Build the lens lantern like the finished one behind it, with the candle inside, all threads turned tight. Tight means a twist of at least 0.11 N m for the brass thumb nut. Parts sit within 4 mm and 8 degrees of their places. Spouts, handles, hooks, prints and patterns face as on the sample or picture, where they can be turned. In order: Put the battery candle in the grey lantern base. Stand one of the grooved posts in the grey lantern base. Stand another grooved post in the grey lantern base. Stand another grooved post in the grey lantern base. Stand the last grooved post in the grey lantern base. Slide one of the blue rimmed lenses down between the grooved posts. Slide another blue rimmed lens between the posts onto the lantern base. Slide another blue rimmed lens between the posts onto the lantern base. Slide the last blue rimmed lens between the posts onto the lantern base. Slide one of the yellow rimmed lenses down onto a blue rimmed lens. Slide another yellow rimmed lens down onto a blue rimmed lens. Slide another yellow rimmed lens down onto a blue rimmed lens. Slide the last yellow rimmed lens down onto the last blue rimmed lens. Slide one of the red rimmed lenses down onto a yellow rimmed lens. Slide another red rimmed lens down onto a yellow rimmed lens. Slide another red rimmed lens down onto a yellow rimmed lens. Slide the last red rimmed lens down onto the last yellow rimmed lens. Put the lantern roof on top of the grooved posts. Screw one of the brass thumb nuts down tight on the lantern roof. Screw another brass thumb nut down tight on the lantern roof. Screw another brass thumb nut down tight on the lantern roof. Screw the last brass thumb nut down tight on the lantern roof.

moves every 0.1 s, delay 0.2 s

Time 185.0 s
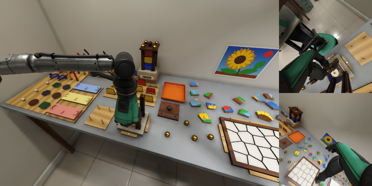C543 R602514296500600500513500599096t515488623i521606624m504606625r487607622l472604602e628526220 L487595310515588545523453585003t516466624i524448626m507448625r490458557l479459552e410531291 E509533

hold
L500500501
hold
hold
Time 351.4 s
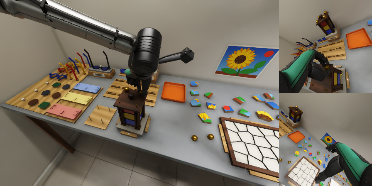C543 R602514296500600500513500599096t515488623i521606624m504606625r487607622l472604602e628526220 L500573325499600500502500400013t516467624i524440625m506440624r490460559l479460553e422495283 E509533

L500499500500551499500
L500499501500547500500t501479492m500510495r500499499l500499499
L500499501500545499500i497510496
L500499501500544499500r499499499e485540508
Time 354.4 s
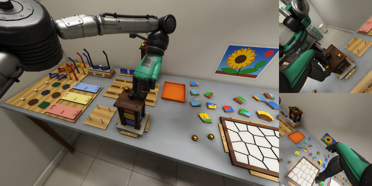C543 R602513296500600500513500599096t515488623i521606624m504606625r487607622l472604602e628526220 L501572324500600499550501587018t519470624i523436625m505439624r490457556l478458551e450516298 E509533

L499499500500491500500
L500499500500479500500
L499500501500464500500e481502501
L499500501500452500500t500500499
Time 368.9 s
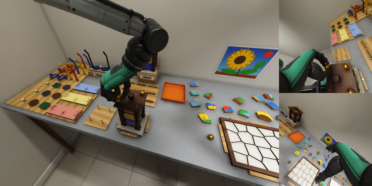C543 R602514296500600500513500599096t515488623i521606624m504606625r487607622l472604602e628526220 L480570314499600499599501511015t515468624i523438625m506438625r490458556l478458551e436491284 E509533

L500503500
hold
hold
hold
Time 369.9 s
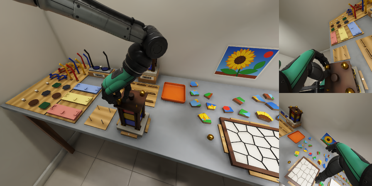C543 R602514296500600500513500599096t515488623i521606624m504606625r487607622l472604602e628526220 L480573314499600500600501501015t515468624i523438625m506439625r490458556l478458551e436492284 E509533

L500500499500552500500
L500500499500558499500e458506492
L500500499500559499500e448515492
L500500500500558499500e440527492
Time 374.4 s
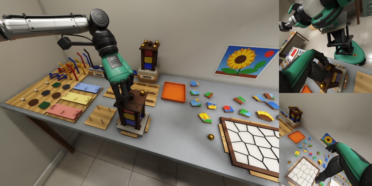C543 R602514296500600500513500599096t515488623i521606624m504606625r487607622l472604602e628526220 L480568314499600499430500571024t515472624i524433625m506434625r490460563l478461557e402516282 E509533

L500499500501441499500r500500502e466499462
L500499499501442499500
L501498499501446499500r500500501
L501499498500451499500
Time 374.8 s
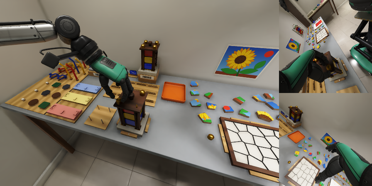C543 R602514296500600500513500599096t515488623i521606624m504606625r487607622l472604602e628526220 L479569314499600499401499487024t515473624i524433625m506434625r490459566l478461559e389515267 E509533

L501499499500454499500e492500487
L501500499500455499500e497505497
L501500499500455500500e502506507
L500500500500451500500e510500516
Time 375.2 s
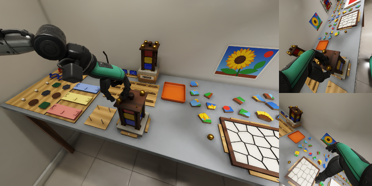C543 R602514296500600500513500599096t515488623i521606624m504606625r487607622l472604602e628526220 L479569314500600499429499430024t515473624i524433625m506434625r490459566l478461559e385516262 E509533

L500500500500447500500
L501499500500443500500
L502499500500442501500
L501500500500441501500e556465533
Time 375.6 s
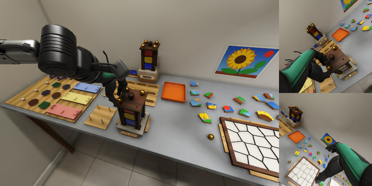C543 R602513296500600500513500599096t515488623i521606624m504606625r487607622l472604602e628526220 L479569314501600499485499401024t515473624i524433626m506434625r490459566l478461559e392511270 E509533

L501500500500441501500e560466527
L500500500500440501500e559472522
L500500499499440501500
L500500499499441501500e551484511
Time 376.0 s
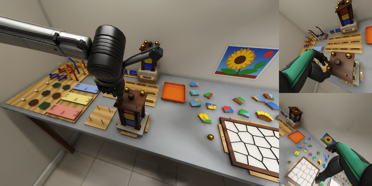C543 R602514296500600500513500599096t515488623i521606624m504606625r487607622l472604602e628526220 L480569314501600501562500422024t515473624i524433626m506434625r490459566l478461559e414499281 E509533

L501501499498442501500e548481503
L501501500499448501500e538485500
L501502500500458500500e526493501
L499506499500474500500e516495500
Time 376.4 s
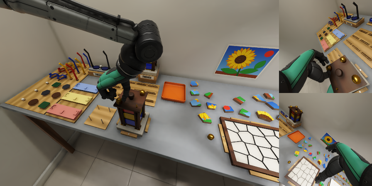C543 R602514296500600500513500599096t515488623i521606624m504606625r487607622l472604602e628526220 L480569313499600500600501496024t515473624i524433625m506434625r490459566l478461559e431493284 E509533

L499507500e510495498
L499505500e505496498
hold
hold
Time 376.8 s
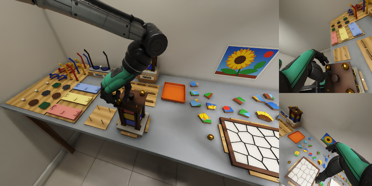C543 R602514296500600500513500599096t515488623i521606624m504606625r487607622l472604602e628526220 L480572314499600500599501512024t515473624i524433625m506434625r490459566l478461559e437491284 E509533

L500500500500500500500
hold
Lt500498501i500504500m500503501
L500501500t500496501i500506500m500504501
L500502500m500505500
Lt500494500i499505500m500505500
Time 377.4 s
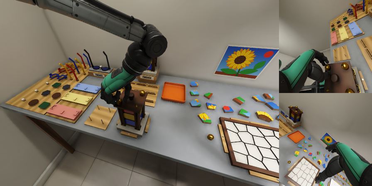C543 R602514296500600500513500599096t515488623i521606624m504606625r487607622l472604602e628526220 L480572314499600500599501512020t515471625i524436626m506436626r490459566l478461559e437491284 E509533

L500501500500504500500t501491497i499504498m500504498r500500499
L500500499500515500500t502482493i498509497m500508496r500500497l501499498
L500500499500529500500t502478492i498510496m500509495l501499497
L500500500500543500500t502479493r500500497
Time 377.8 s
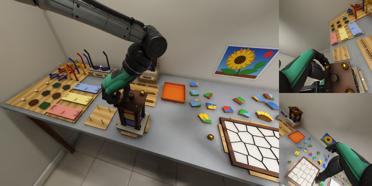C543 R602514296500600500513500599096t515488623i521606624m504606625r487607622l472604602e628526220 L480572314499600500600501504014t515468624i524439625m506439625r490459565l478461559e436491284 E509533

L499499500500553500500t502477491i498512495m500510495r500500497l501500498e472494487
L499499500500558500500i498512496r500500497l501500498e458505490
L499500500500559500500i498511496r500500497l500500498
L499500500500558500500m499510496r500500497l500500498e438529491
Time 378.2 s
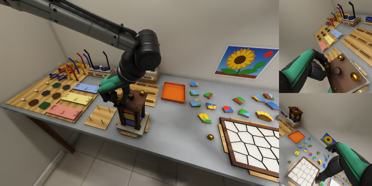C543 R602514296500600500513500599096t515488623i521606624m504606625r487607622l472604602e628526220 L480573314499600500580501440013t515467624i524439625m506439625r490459561l479460555e425490280 E509533

L499499500500558500500
L499499501500558500500t502478492r500499497l500499498
L499499501500558499500e441547474
L499499501500556499500
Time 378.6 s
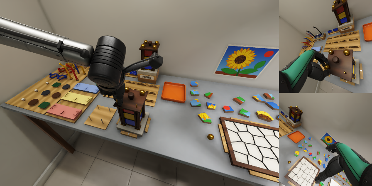C543 R602513296500600500513500599096t515488623i521606624m504606625r487607622l472604602e628526220 L480572314499600500521500402013t515467624i524439625m506439625r490460559l479460553e401502273 E509533

L499500501500554499500t502480492i499510496m500509496r499499499l500499499
L499499501501551499500
L500499501500548499500
L500499502500547500500
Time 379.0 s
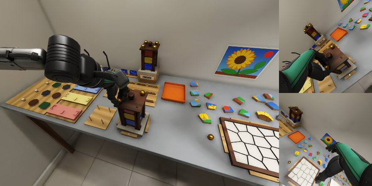C543 R602514296500600500513500599096t515488623i521606624m504606625r487607622l472604602e628526220 L480573314499600499446499416013t515467624i524439625m505440625r490458557l478459552e385519264 E509533

L500499502500548500500t501478492i497511497r500499499e502515509
L500499502499550499500t501477491m500510495e507518518
L501499501498553499500i497512496
L502500500498557500500t499478492i498515495m501508496
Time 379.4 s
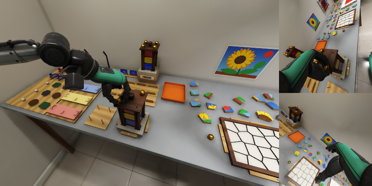C543 R602514296500600500513500599096t515488623i521606624m504606625r487607622l472604602e628526220 L479572314499600501403499476013t517467624i524437626m505441625r490457556l478459551e385525266 E509533

L503500499499560501500t497481493m501506497
L502500499499560501500i497514495
L502500499499560501500t498482494i497511496e543498538
L502500500499559501500t500483494
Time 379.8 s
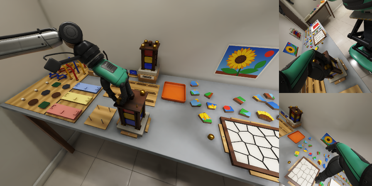C543 R602513296500600500513500599096t515488623i521606624m504606625r487607622l472604602e628526220 L480572314500600500411500545013t515467624i525439625m506440625r490457556l478459551e395527279 E509533

L502499500499559501500i498509497m500507497e547493530
L502500499499559501500t501483494e546492525
L502499499500560501500
L502499499500557501500e538485513
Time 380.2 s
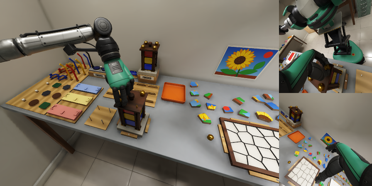C543 R602514296500600500513500599096t515488623i521606624m504606625r487607622l472604602e628526220 L480572314501600500472500596013t514467624i524439625m506439625r490457556l478459551e412525292 E509533

L501499498500548501500e530473505
L501499498500536501500t501482493i498511496m499508496e523469500
Re500500501 L501499499500520501500
Lt502480493e507491499
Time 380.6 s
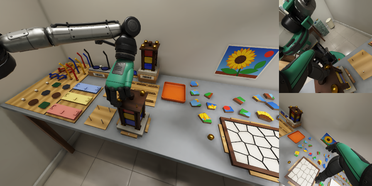C543 R602514296500600500513500599096t515488623i521606624m504606625r487607622l472604602e628525219 L480572314501600500542500591013t514467624i524439625m506439625r490457556l478459551e424517295 E509533

L500500499t502479492i498511496m500509496
Lt502477492i497512496
Lt502477491m500510496
hold
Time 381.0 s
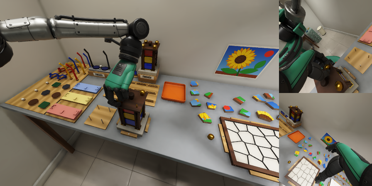C543 R602513296500600500513500599096t515488623i521606624m504606625r487607622l472604602e628526220 L480572314500600499552501585013t514467624i525439625m506440624r490457556l478459551e425515294 E509533

L500498499t502484494i498509497m500507497
L500495499t500495499i500503499m500502499
L500492499500497500500t500501500i500499500m500499500
L500489499500487500500t500501500i500499500m500499500
L500490500500473500500t500501500i500498500m500498500e491496496
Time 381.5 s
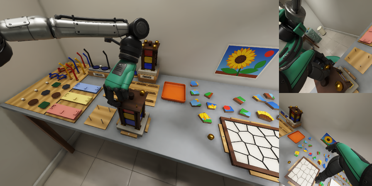C543 R602513296500600500513500599096t515488623i521606624m504606625r487607622l472604602e628526220 L480571313500600499552501585015t514468624i524438625m506439625r490457556l478459551e425515294 E509533

L500495501500457500500t500504500i500496500m500496500r500501501l500501501e480500493
L499498501500447500500t501504500m500496500r500503503l500501504e471501489
L498500501500442500500m500497500r500502506l500501503
L498500501500441500500r500501504l501501506e459501479
